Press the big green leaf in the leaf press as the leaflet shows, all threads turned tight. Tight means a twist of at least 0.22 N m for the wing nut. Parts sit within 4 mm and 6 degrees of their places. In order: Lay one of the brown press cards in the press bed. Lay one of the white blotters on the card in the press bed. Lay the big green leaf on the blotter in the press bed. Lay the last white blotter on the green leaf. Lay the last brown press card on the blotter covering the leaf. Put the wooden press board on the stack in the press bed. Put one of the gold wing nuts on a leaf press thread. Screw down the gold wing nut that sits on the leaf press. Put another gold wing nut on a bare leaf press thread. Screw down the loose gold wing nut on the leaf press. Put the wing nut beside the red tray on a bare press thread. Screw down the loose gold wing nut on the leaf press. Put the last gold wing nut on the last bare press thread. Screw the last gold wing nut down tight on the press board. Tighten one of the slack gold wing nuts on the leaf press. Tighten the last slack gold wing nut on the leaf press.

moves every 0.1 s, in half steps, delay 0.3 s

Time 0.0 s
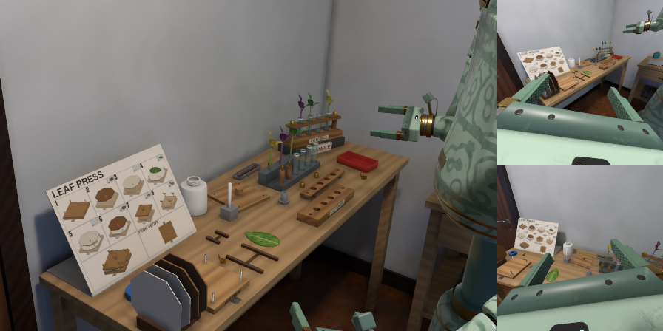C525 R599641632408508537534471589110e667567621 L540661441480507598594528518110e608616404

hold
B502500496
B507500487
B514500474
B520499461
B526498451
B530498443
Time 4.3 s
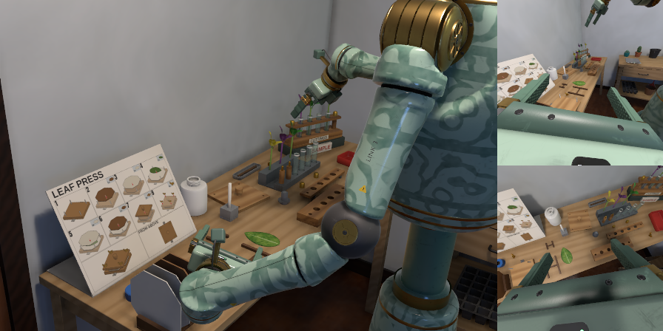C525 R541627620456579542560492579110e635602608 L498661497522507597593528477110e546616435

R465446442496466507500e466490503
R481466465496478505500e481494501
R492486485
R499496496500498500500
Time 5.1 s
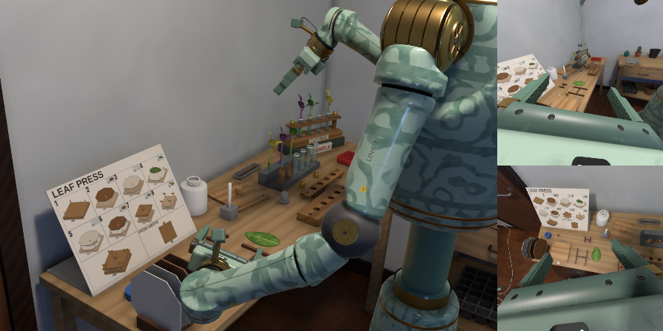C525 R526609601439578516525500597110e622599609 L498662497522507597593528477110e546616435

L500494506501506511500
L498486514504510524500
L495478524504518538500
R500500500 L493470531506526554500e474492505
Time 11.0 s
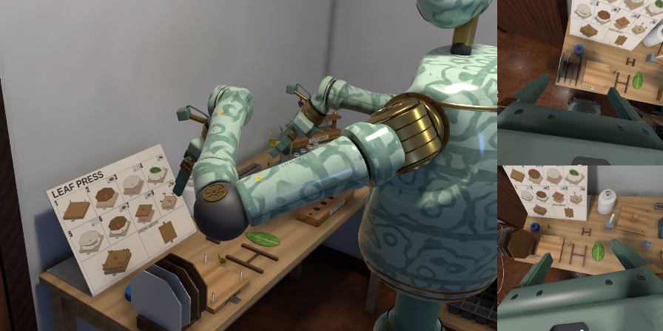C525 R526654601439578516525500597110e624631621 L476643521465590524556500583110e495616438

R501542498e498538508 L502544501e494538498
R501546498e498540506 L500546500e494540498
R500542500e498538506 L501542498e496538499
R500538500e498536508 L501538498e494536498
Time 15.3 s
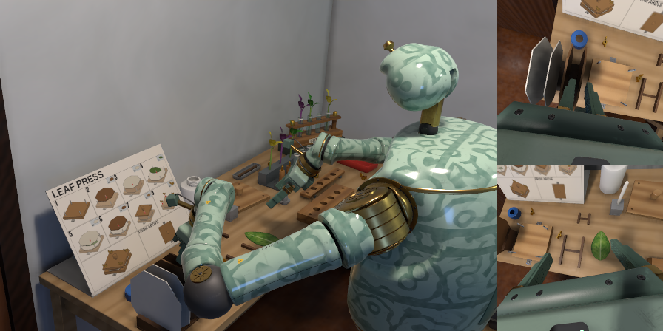C525 R526691601439578516525500597110e621663629 L468697529465591524556500583019e490657444

hold
hold
L501500498500500500481
hold
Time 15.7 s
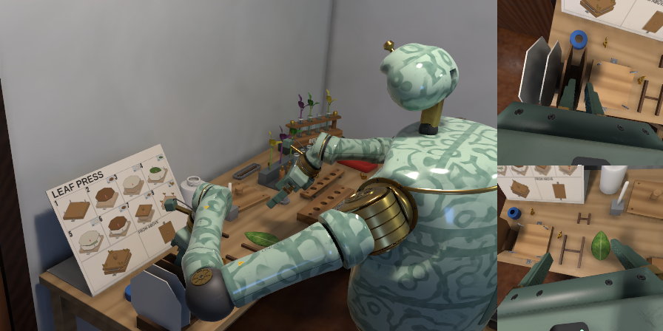C525 R526691601439578516525500597110e621663629 L467699530465590524556500583019e491658444

hold
hold
hold
hold
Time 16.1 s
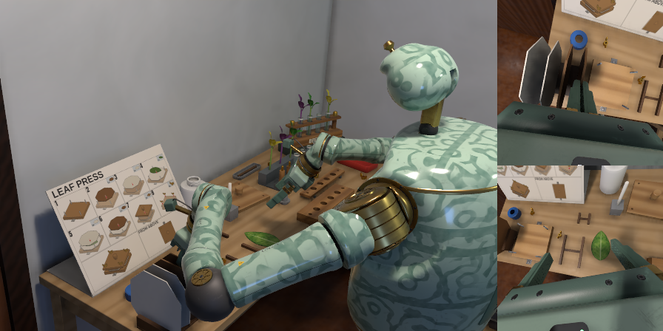C525 R526691601439578516525500597110e621663629 L467699530465590524556500583003e491658444

L502486501
L502468501
L500444500
L500428500502498501500
L507436504510490501500
L517454507520482504500
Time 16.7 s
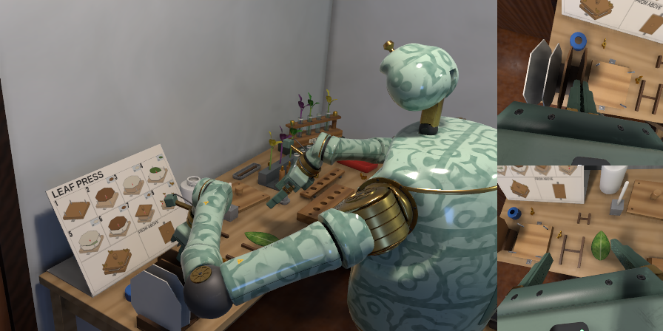C525 R526691601439578516525500597110e621663629 L467693530465590524556500583003e490655444

L524480509529474506500
L530500511540466507500
L534510512543460508500
L534510512545460509500
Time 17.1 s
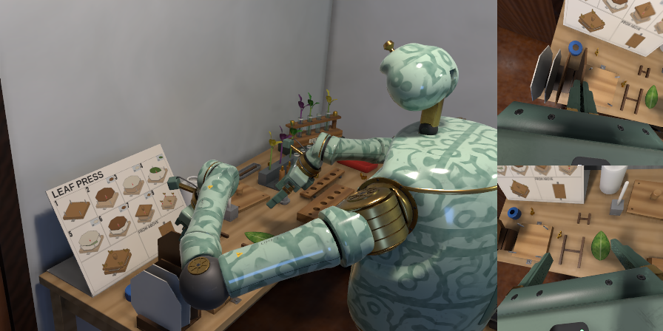C525 R526691601439578516525500597110e621663629 L470683531459586532546489588003e489652443

L534514514545460509500e530558498
L533518516545460509500
L529526516543460510500
L526534520541462510500
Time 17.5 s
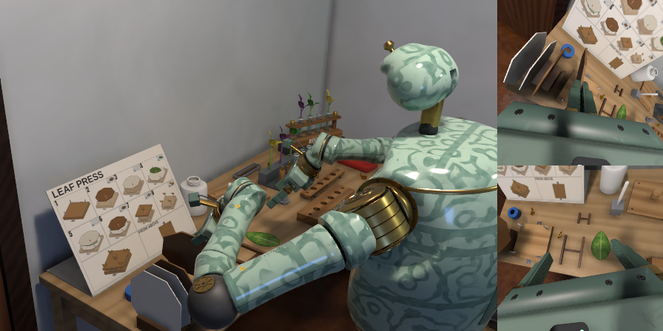C525 R526691601439578516525500597110e621662629 L477686534443570544521461590003e494662440

L527542522541462510500
L528548525545460509500
L528550525547460509500
L529550523545460511500
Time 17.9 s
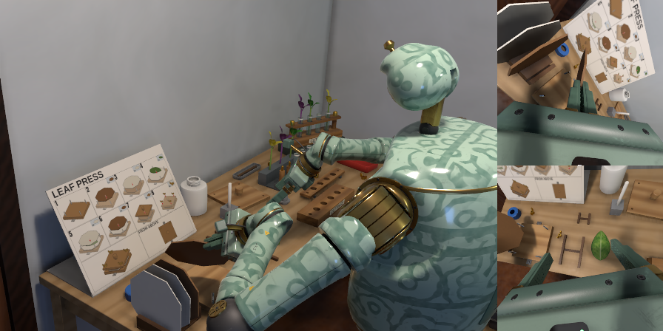C525 R526691601439578516525500597110e621662629 L483693538427552544500435576003e504678445

L529550523545460511500
L529550521545460511500
L530548519543460508500e577544557
L530546519541464508500
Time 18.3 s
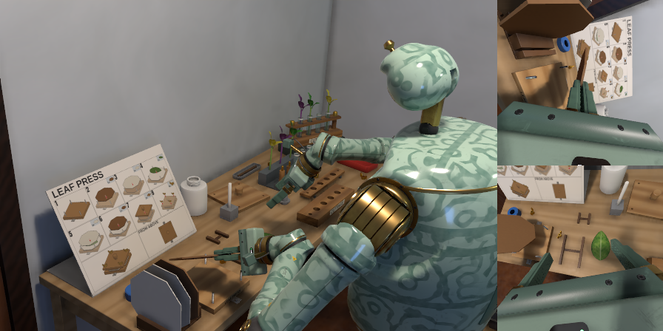C525 R526691601439578516525500597110e621662628 L489704543412533534486413548003e519693454

L523536515531472507500
L514522508522482504500
L508510502
hold
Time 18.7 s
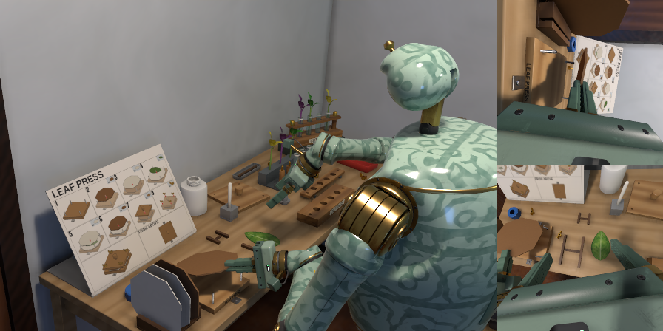C525 R526691601439578516525500597110e621662629 L495714547403519518484403517003e535701466

L500500500500500500500
hold
hold
hold
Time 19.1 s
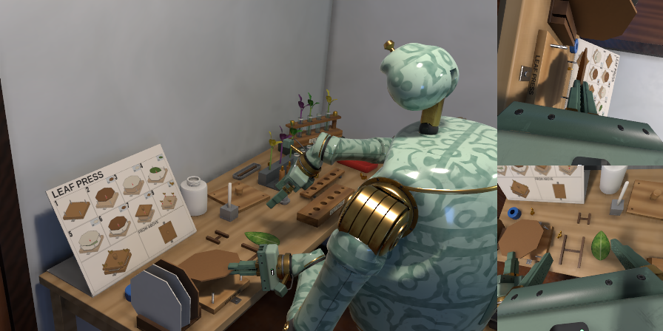C525 R526691601439578516525500597110e621662629 L496715548403518515484402511003e537701467

hold
L499504498502500501500
L499510498
L499522498502502501500
L499532498502502499500
L499536498
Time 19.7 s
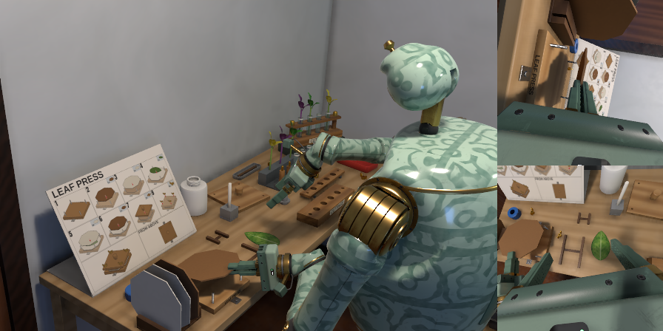C525 R526691601439578516525500597110e621662629 L495716547403517515484402511003e537701467

L500536500
L500524500
L501512498500500500519
L501504498
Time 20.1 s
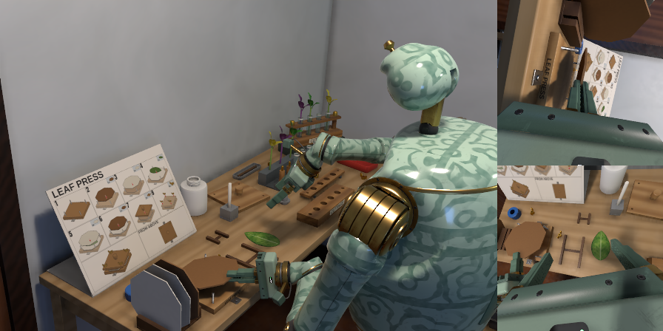C525 R526691601439578516525500597110e621662629 L495723547403518516484402510003e538701467

hold
hold
hold
L500500500497500495500
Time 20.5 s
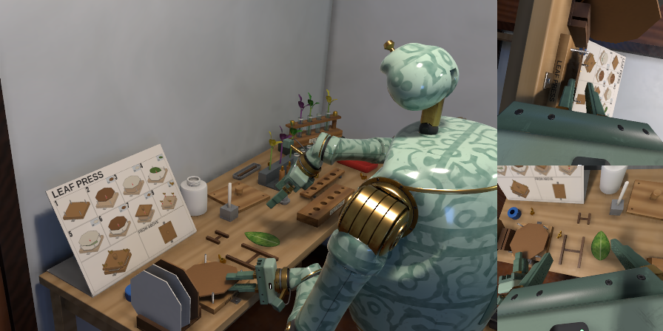C525 R526691601439578516525500597110e621662629 L495725547403518516484402510022e539702467

L500502500494500490500
L502504499488500482500
L502504499482500476500
L502504499482500474500e495498503
L503504497486500477500
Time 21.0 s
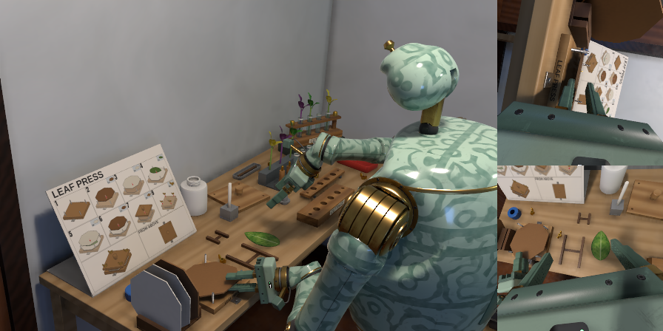C525 R526691601439578516525500597110e621662629 L495726547404523516479403513022e539702467

L508504494490500485500
L513502491494500492500
L526496482
L536494475
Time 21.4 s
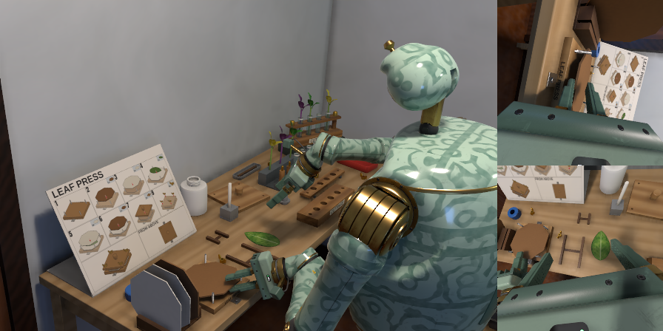C525 R526691601439578516525500597110e621662629 L496727547410541512462410524022e538702467

L534494476
L526494480
hold
L505498497
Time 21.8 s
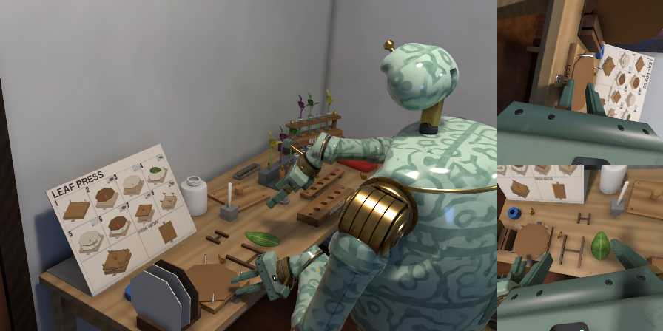C525 R526691601439578516525500597110e621662629 L502726543411543511460412526022e543703464

hold
hold
hold
hold
hold
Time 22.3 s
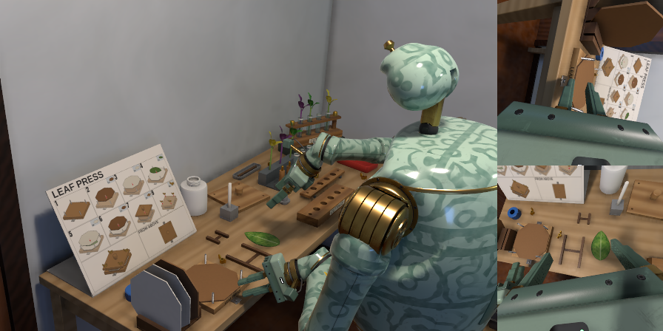C525 R526691601439578516525500597110e621662629 L504726541410543511461412525022e544703462

L497490497494508498500
L489476495488516499500
L481462493480526496500
L474450488473534494500e435478467
L471440485466540495500
L467436484462544495500
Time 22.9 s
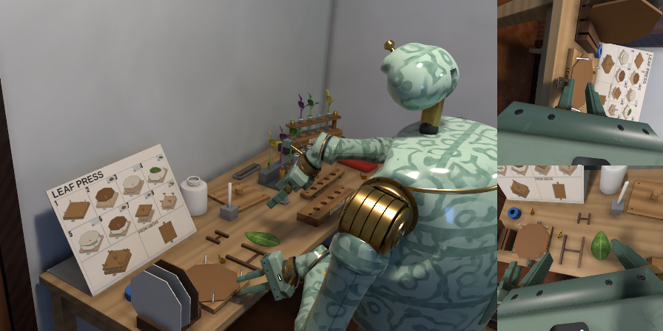C525 R526691601439578516525500597110e621662629 L502721540413546517463415537022e539702459

L469438485462544493500
L471440484464542494500
L471438484464544494500
L468438481464546494500e433446481
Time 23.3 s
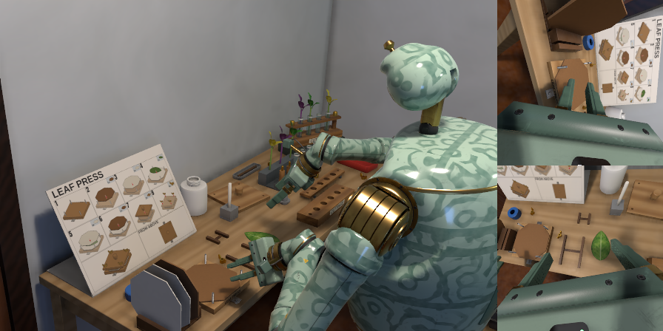C525 R526691601439578516525500597110e621662629 L495708537423556530476431568022e523695451

L463442477462546493500e427438477
L460452472462546493500
L454466464463544492500
L448480458465542492500
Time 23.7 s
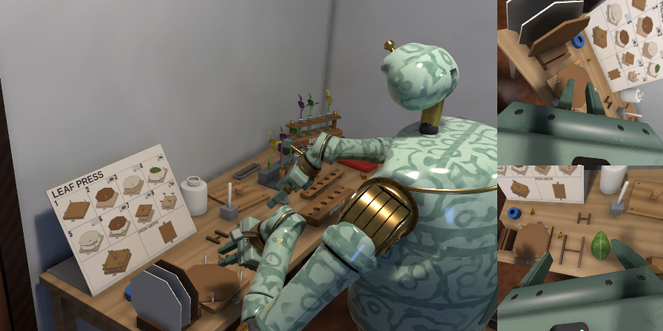C525 R526691601439578516525500597110e621663629 L489695533436568536500453588022e509684446

L439488451465544492500
L436490448462544493500
L438490449464542494500
L446492456469538493500
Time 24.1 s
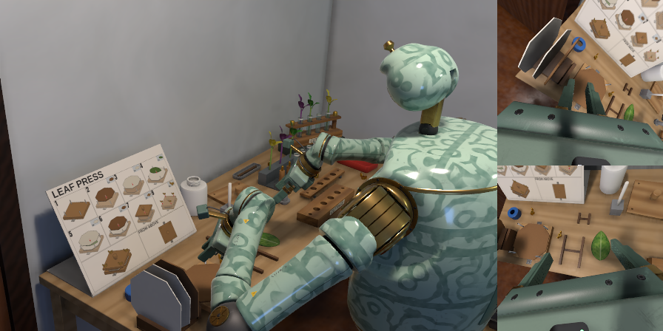C525 R526691601439578516525500597110e621663629 L477690524452580534528477593022e499668436

L457492463476530495500
L472494475484520498500e497490495
L487498488492510500500
hold
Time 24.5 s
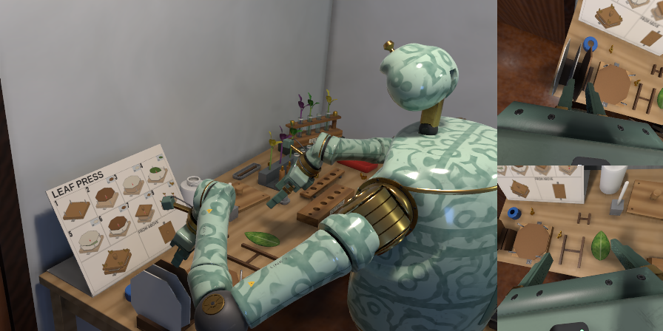C525 R526691601439578516525500597110e621663629 L465688514463589526553497585022e496658431

L501500498
L501500498500500500500
hold
hold
hold
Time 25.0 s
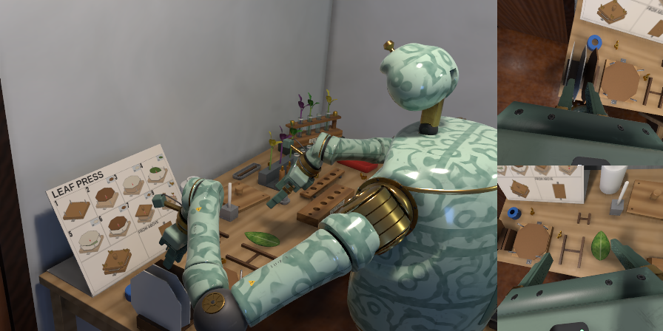C525 R526691601439578516525500597110e621663629 L464688513465590524556500583022e496658430

L497508503500500500497
L493518509500500500497
L488530513
L484536514
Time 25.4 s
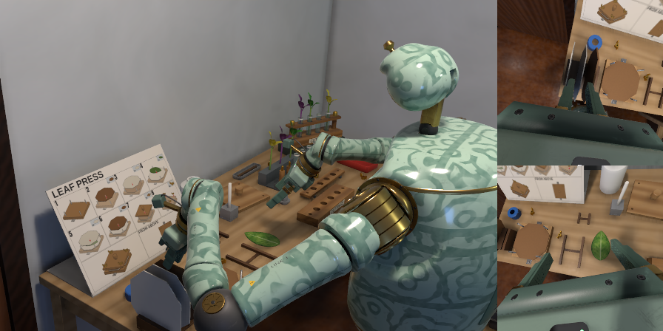C525 R526691601439578516525500597110e621663629 L463689513465590524556499583019e496659431

L486536513
L489530509
L492522506
L495514503
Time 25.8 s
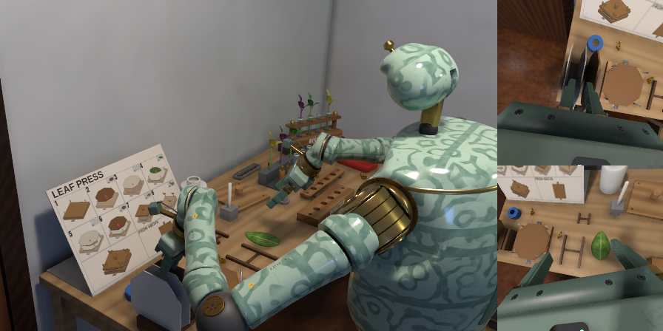C525 R526691601439578516525500597110e621663629 L460696516465591524556499583019e497663434

L498506501
hold
hold
L500498500500500500481
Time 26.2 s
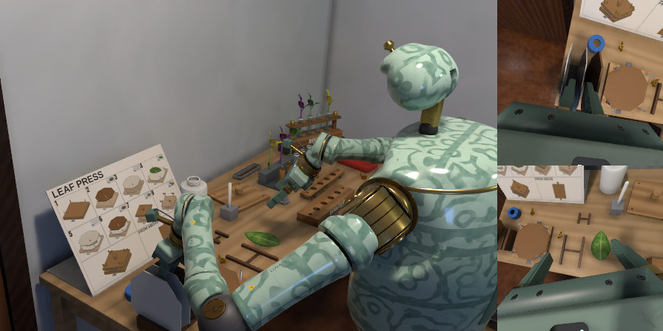C525 R526691601439578516525500597110e621663629 L459699517465590524556499583019e497665435

hold
hold
hold
hold
hold
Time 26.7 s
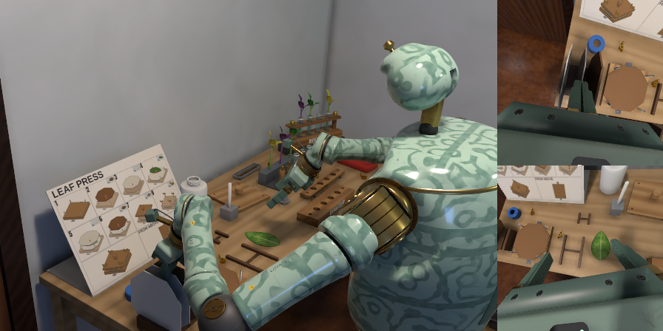C525 R526691601439578516525500597110e621663629 L458699517465591524556500583001e497665435

hold
hold
L504498501
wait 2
L502498501
hold
L502496501
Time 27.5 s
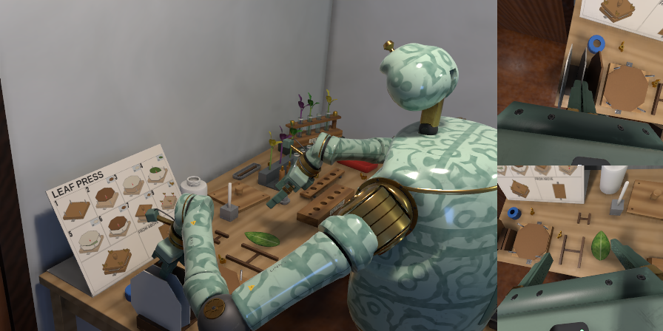C525 R526691601439578516525500597110e621663629 L459699517465590524556500583001e497665435

L502484501
L502466501
L500440500
L500418500
L500400500
L500388500
